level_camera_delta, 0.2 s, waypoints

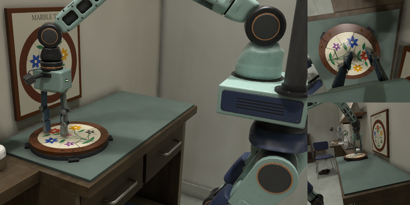R -290 403 975, 0 100 1, -95 0 33, 49. Base. Camera 468, 1 31 95, 100 -4 0

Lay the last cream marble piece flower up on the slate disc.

R511478500500500500540
